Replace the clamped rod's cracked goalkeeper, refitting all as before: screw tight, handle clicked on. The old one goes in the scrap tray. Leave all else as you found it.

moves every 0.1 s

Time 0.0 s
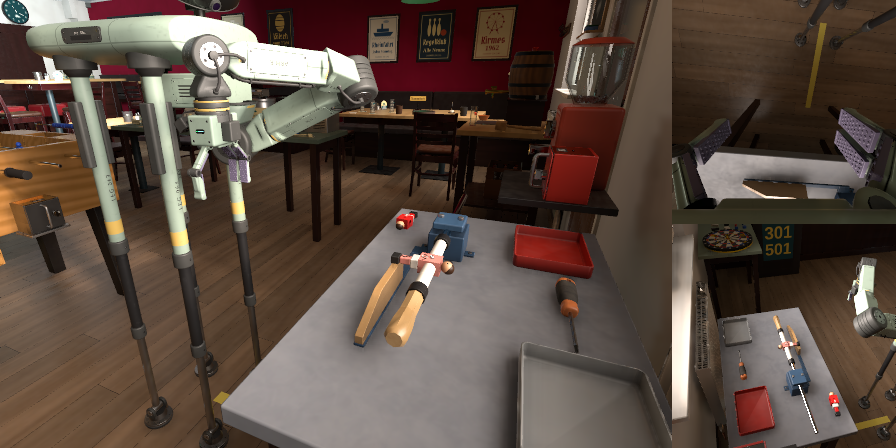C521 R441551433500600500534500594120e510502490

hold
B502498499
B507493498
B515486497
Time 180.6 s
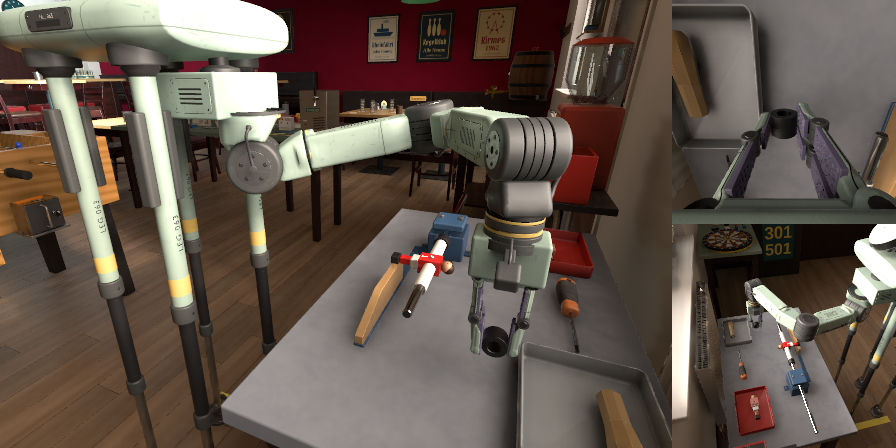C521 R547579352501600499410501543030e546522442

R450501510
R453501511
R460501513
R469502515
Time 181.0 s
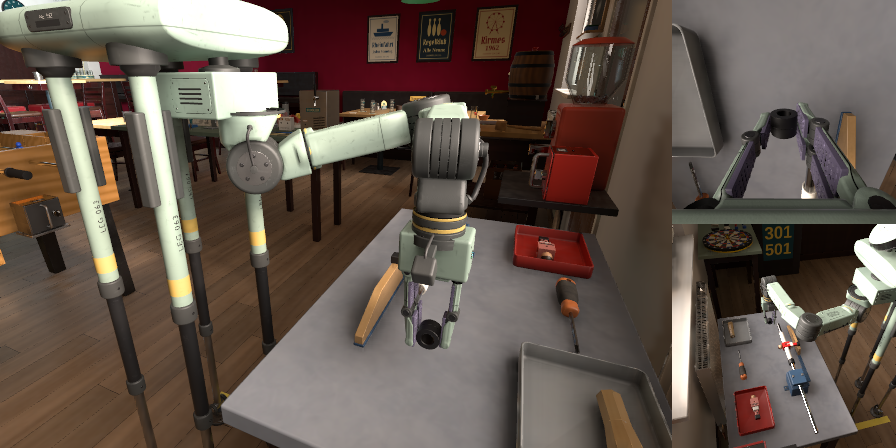C521 R528579357501600499410501543030e545520446

R479502515
R486501513
R493501508
hold
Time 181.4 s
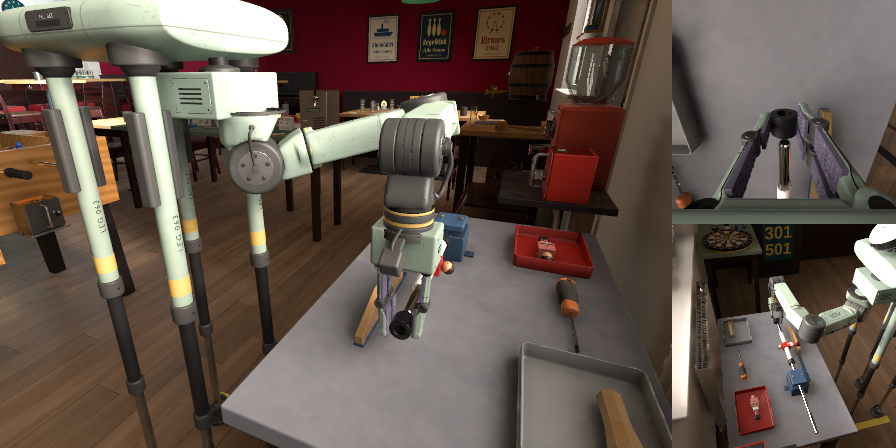C521 R521580362500600499410501543030e545519449

R500500500
hold
hold
hold
R502500504
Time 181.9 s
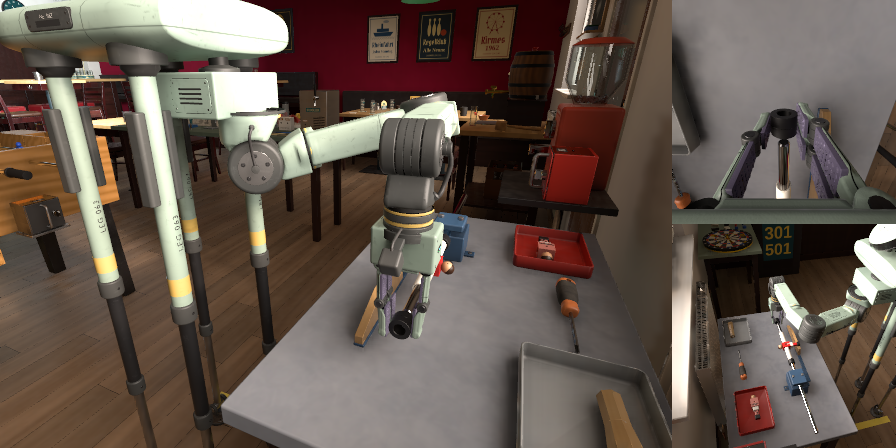C521 R521580362500600500410500543030e545519449

R504499508499500501500
R505499510
R505499511
R505500511
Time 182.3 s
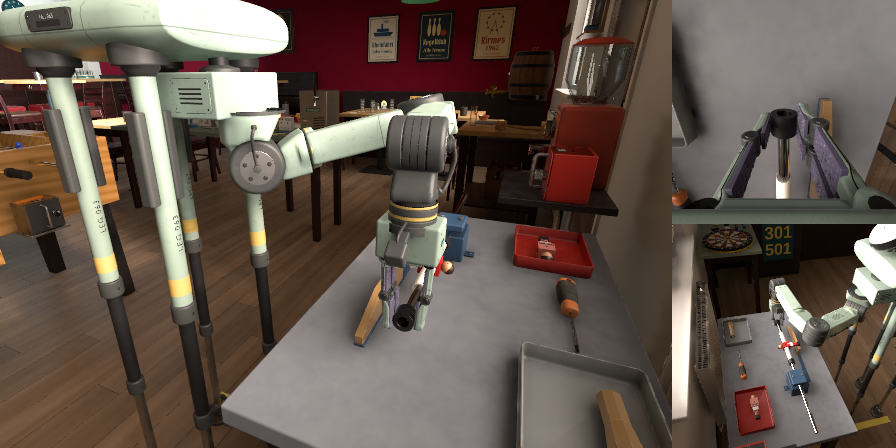C521 R523580366499600498410500543030e545520455

R507500513
R510500520
R513500526
R513500527
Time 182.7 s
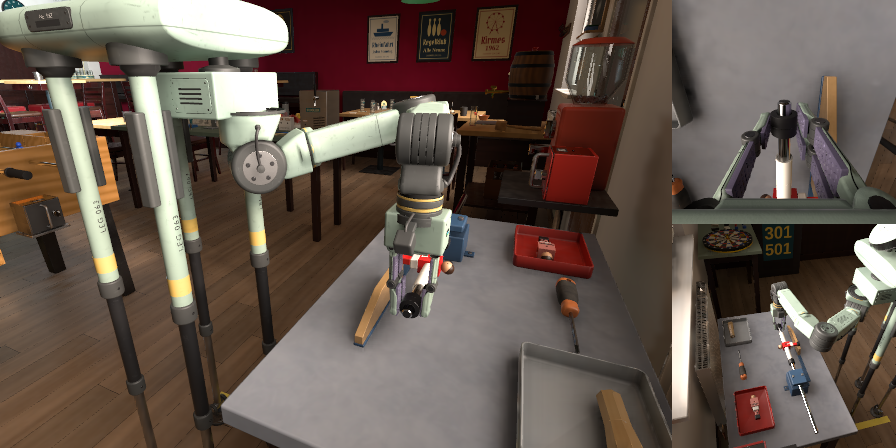C521 R528580375499600498410500543030e543521464

R512500525
R509500518
R506500512
R503500506
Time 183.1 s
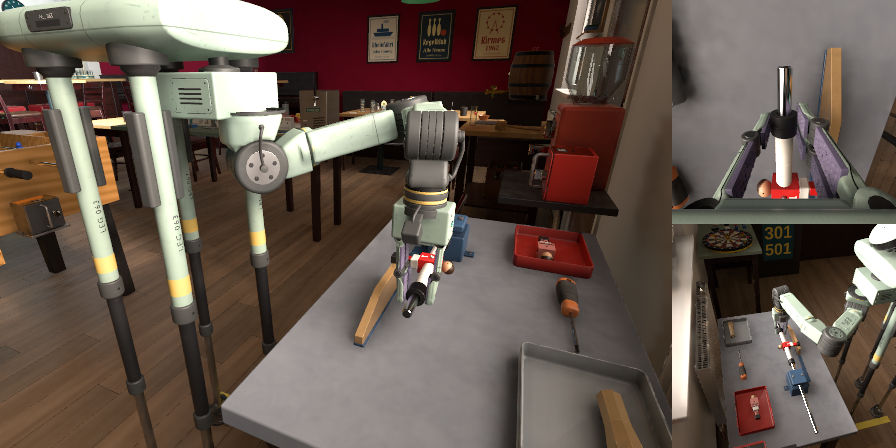C521 R531580382499600498410500543030e541522473

R501500502500500500513
hold
hold
hold
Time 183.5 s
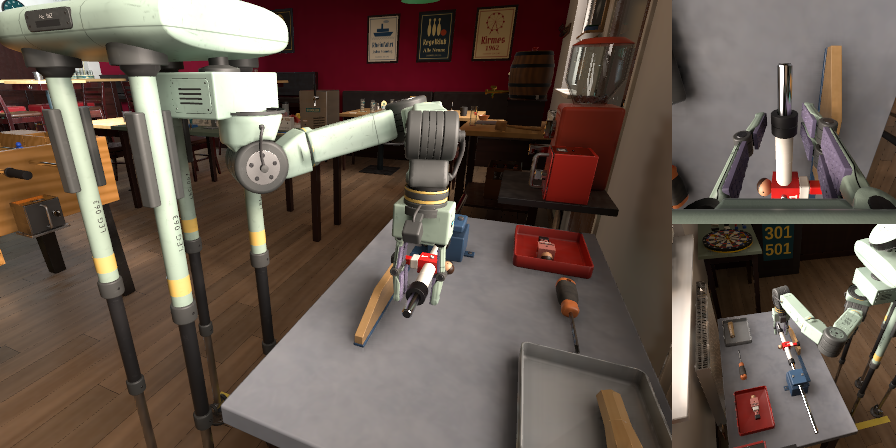C521 R531580383499600498410500543043e541522473

hold
hold
R500492500
R501483498500500500504
R507477490
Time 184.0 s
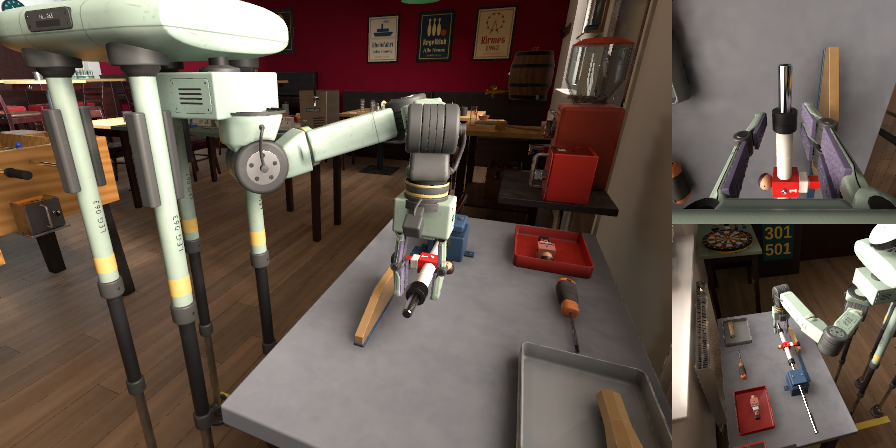C521 R531576382499600498410500543044e540520473

R514477479
R522483466
R527491457501500499500
R531497453
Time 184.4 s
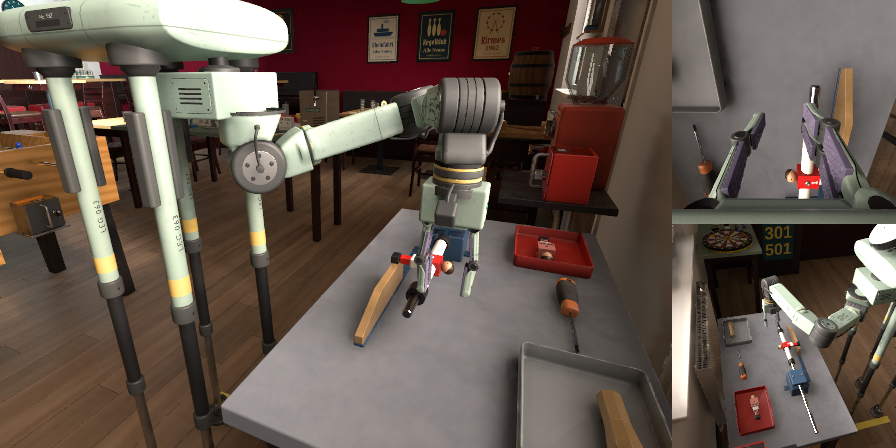C521 R540569369499600499410500543047e543516460

R531499452
R531500452
R532501452
R532501452499499499500
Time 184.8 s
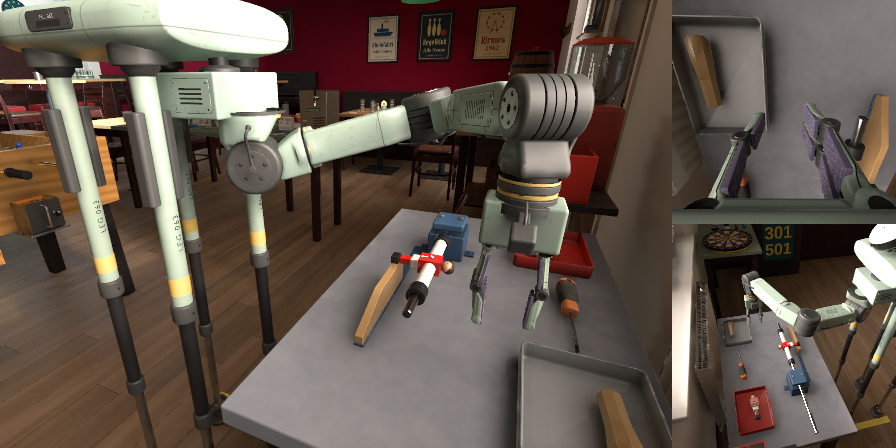C521 R553568349499600500410499543047e544517438

R532501452
R533502451
R532505452
R528513458
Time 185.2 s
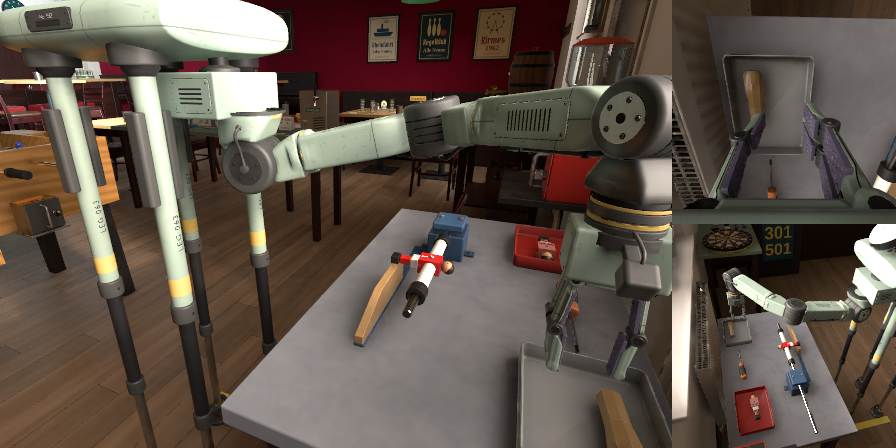C521 R567569329499600500409499542047e540520414

R523521465
R516524477
R508521489
R503512497500500499500
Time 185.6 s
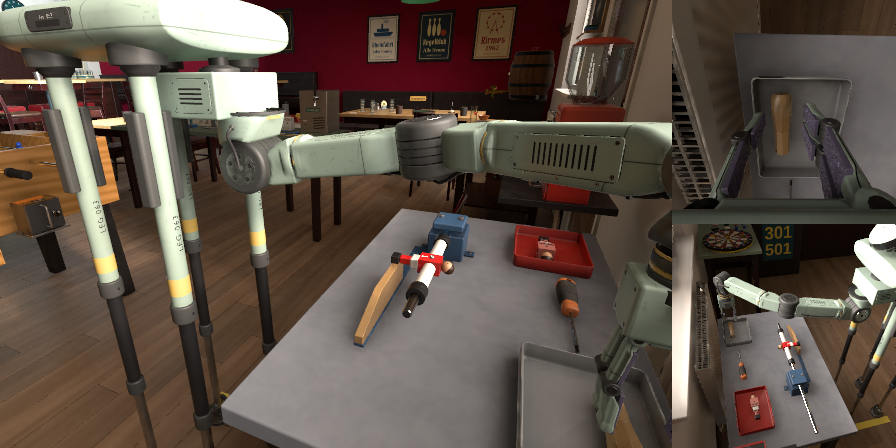C521 R573578318499600500409499542047e535525400

R501505500
hold
hold
R500505500
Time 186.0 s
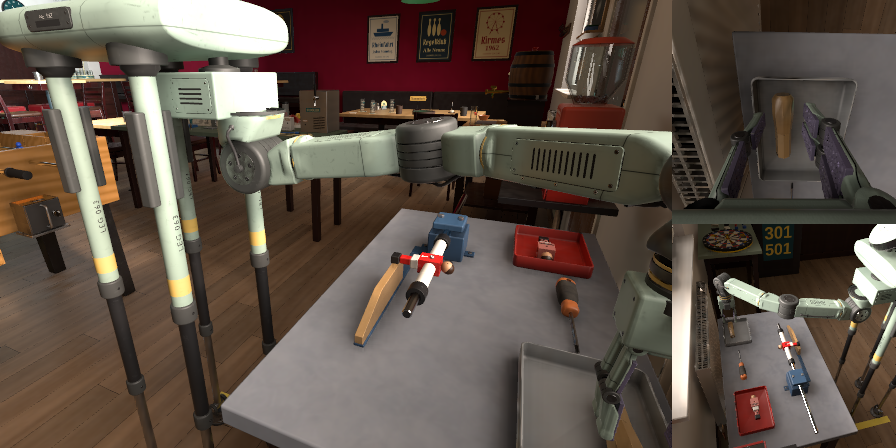C521 R573579318500600500409500542047e535526400

R501511500
R501519500500499499500
R501524500
R500521500
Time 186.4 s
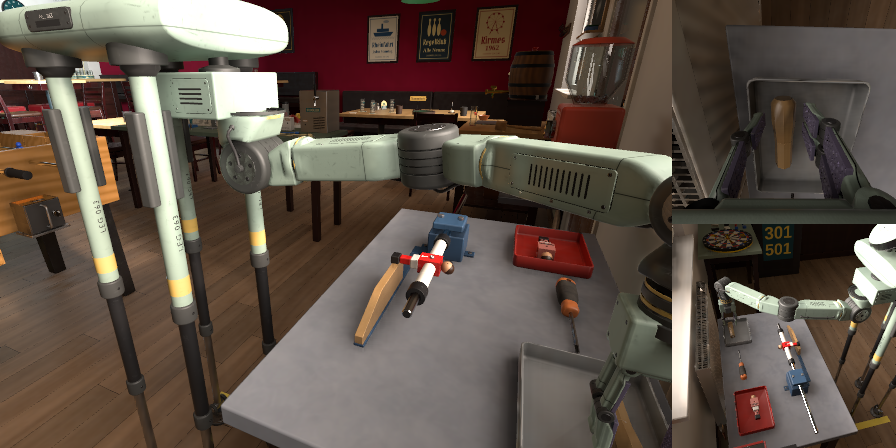C521 R574586318501600500409501541047e536529401

R501515500500500500460
R500509500500500500460
R500504499500500500460
R500502500500500500460
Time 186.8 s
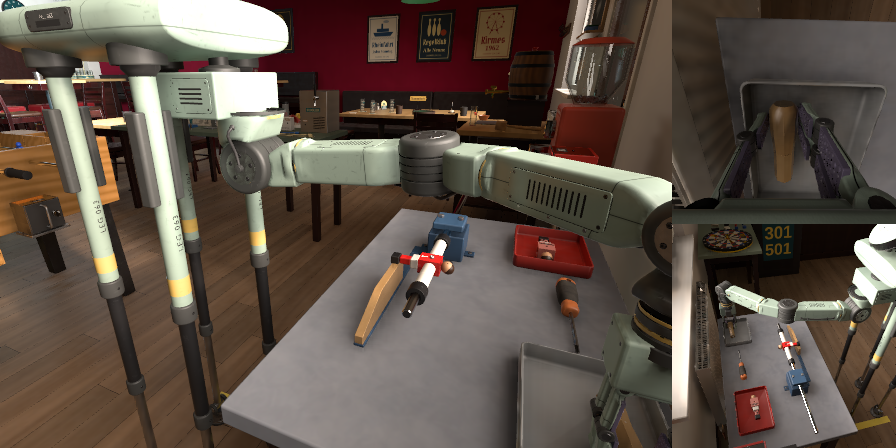C521 R574591318500600500409500541034e536531401

R500501500
hold
hold
hold
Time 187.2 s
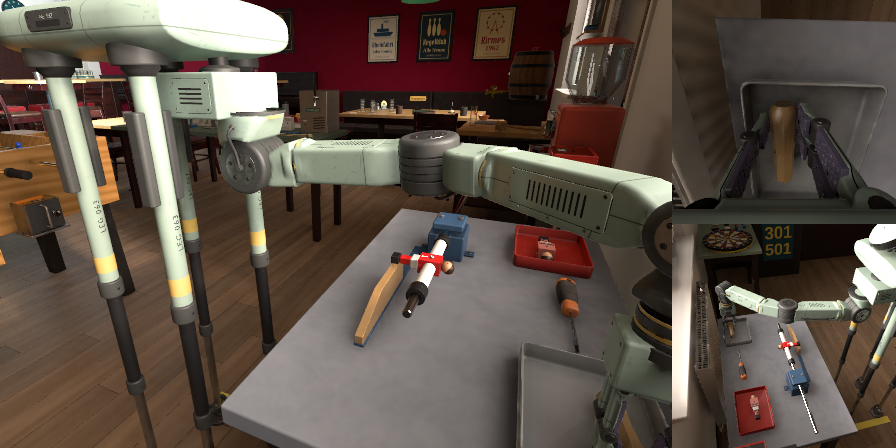C521 R574591318501600500409501541032e536531401

hold
R500492500
R498483501
R490475504
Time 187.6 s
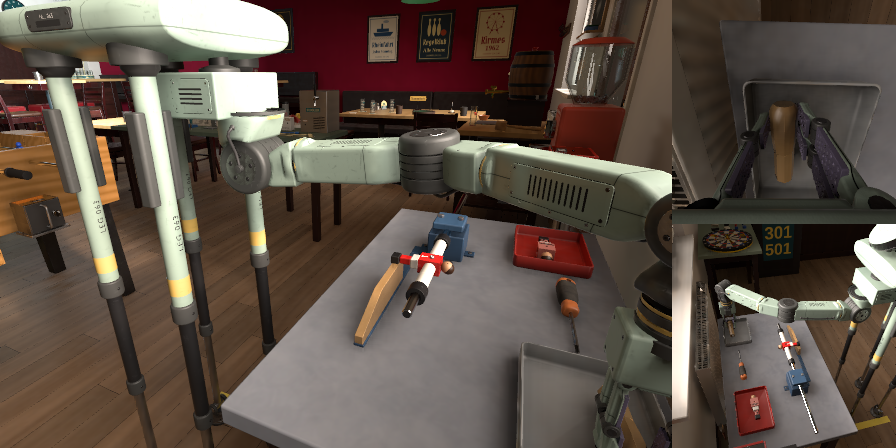C521 R573587318500600500409500541032e536530401

R479474507
R463480512
R451489517501501500500
R445496520502501500500
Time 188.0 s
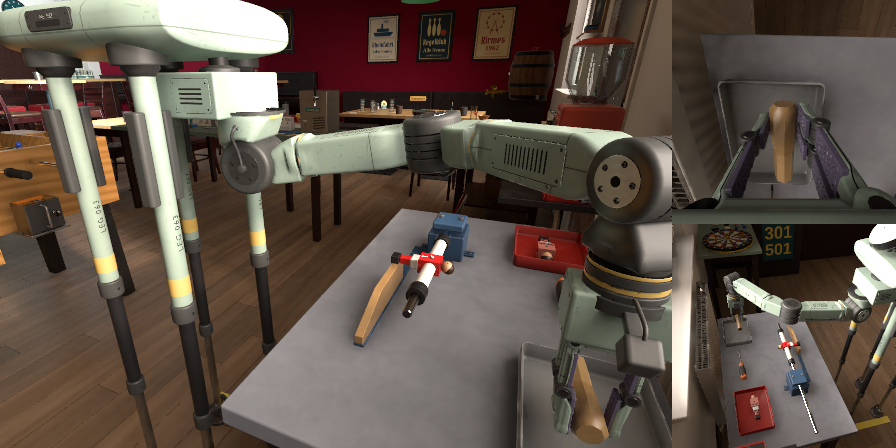C521 R559579323502600500409502542032e540524412

R444498520
R444500519502500501500
R445501519e504499514
R445501519502501500500e503499512
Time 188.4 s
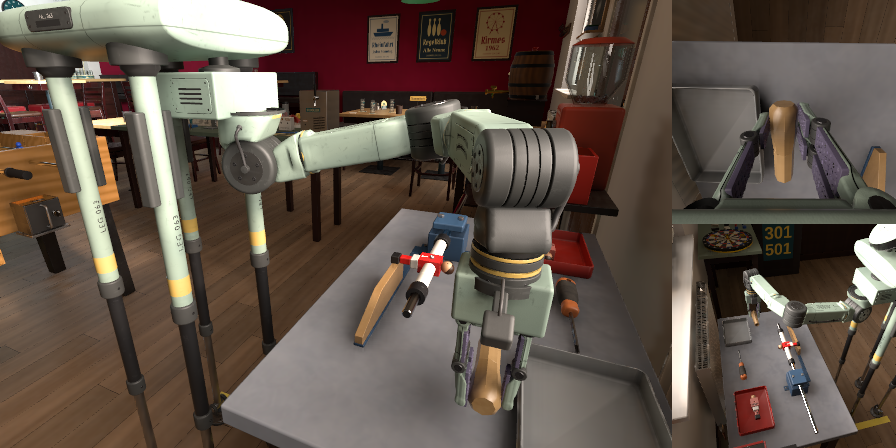C521 R536579331502600502409501542032e542521420

R447501520e501496508
R456500520
R465501520
R475502518
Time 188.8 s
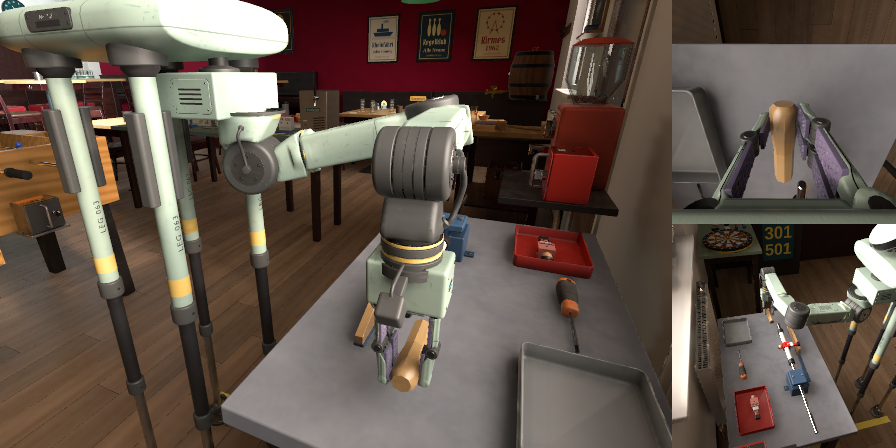C521 R517579340503600502410502543032e543519425

R484502515501500501500
R491501509
hold
hold
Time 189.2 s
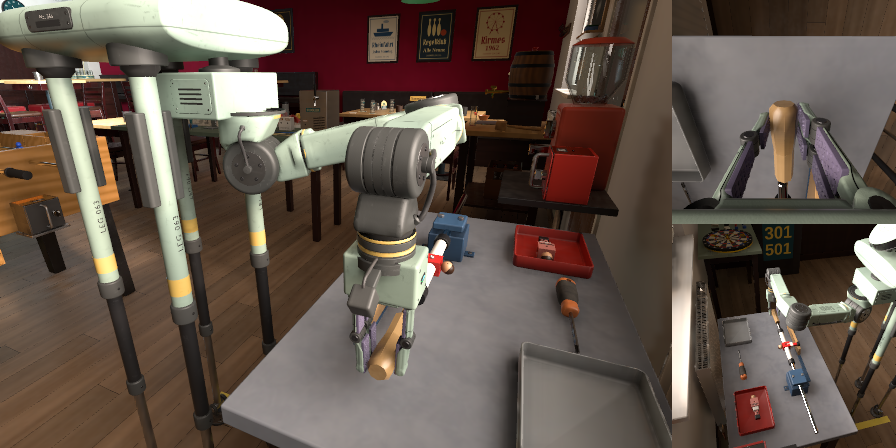C521 R512580344502600503410501543032e543519427

hold
R503499504
R505498509
R506498511
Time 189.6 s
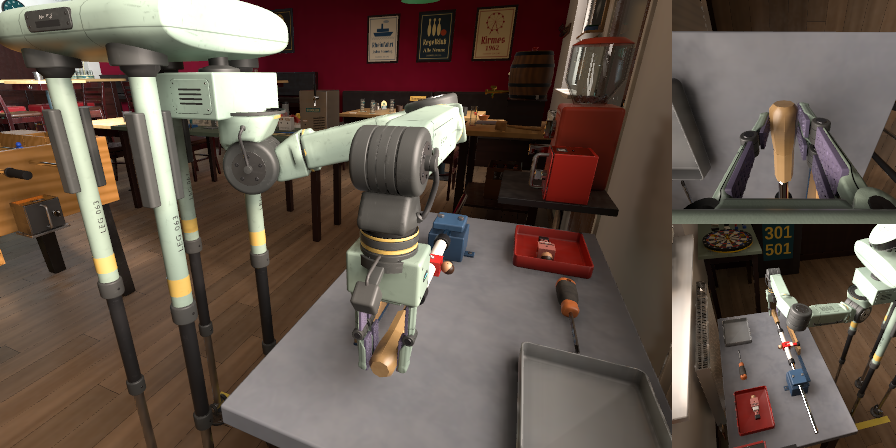C521 R514580346502600503410500543032e544519429

R506499512
R507500515
R509500518
R510500521
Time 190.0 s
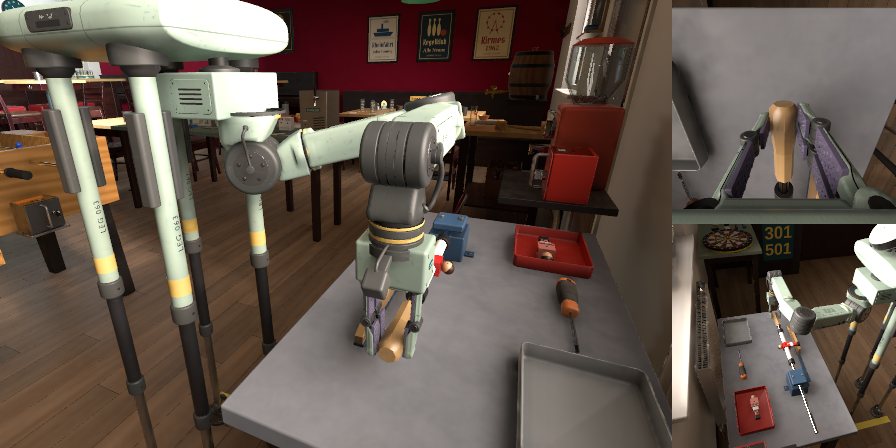C521 R517579352502600503410501543032e545519436

R509500520
R507500516
R506499511
R504499508
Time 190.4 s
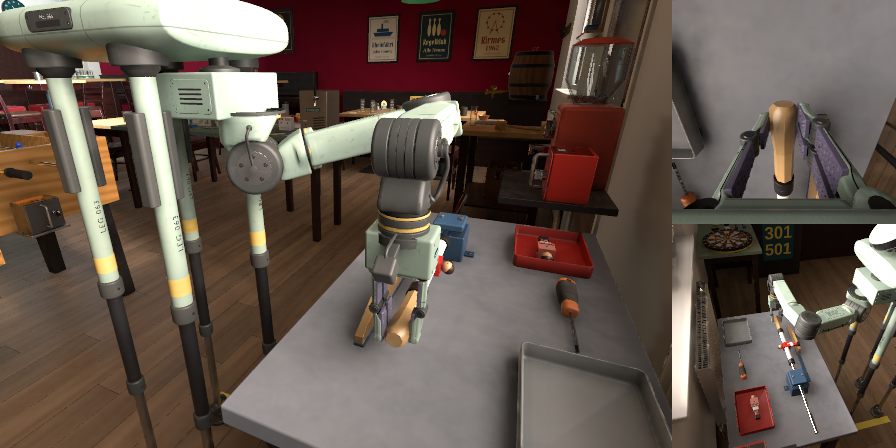C521 R519579359502600502410500543032e545519444

R505500509501500500500
R505500509
hold
hold
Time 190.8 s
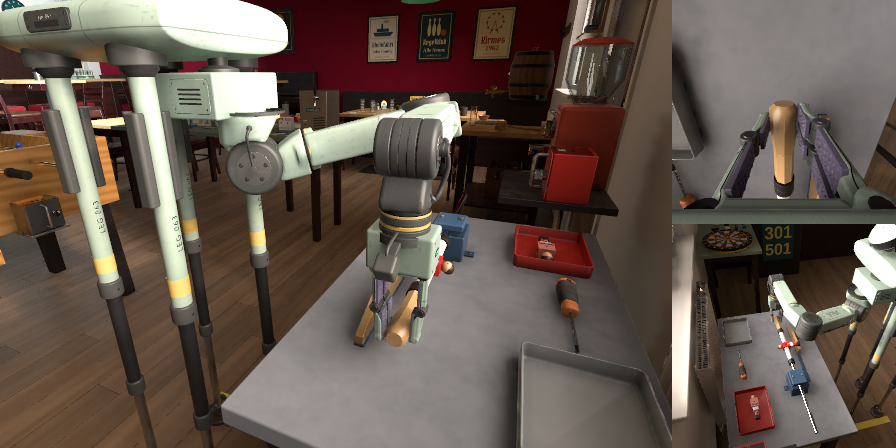C521 R520579359501600501410500544032e545519445

R503499505
R501499502
R500499500
R499499498
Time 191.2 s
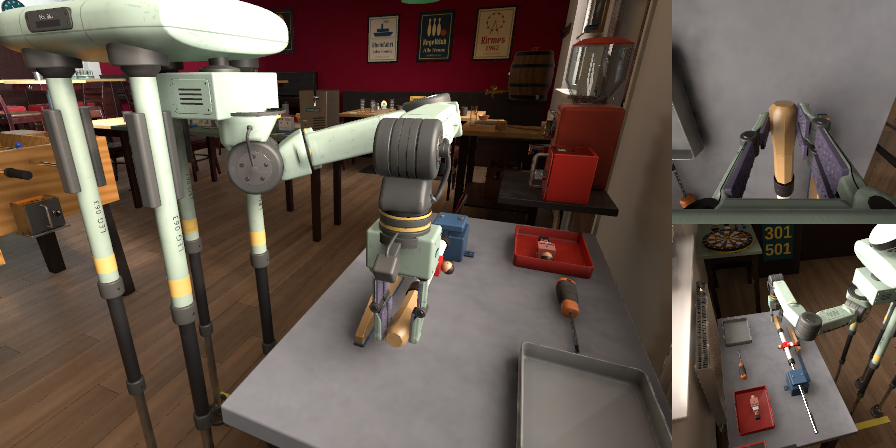C521 R520579359501600502410500543032e545519444

R500499498
R500499498
hold
hold
R499499498501500500514
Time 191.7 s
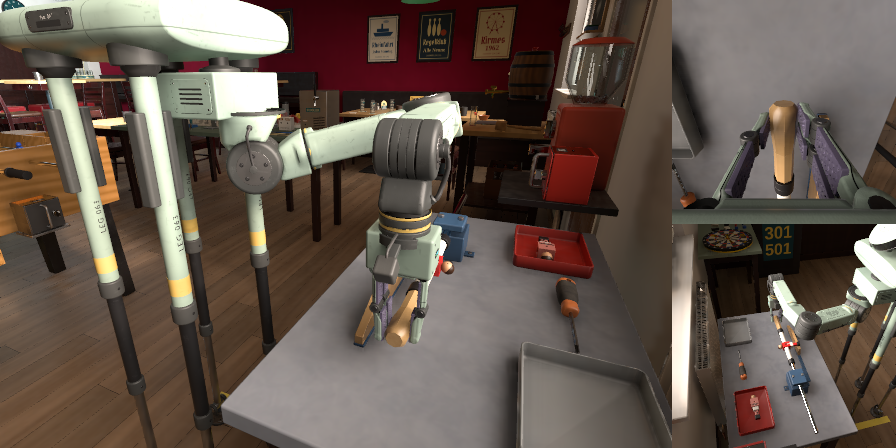C521 R520579359501600503410500543032e545519443

hold
hold
R500500499
hold
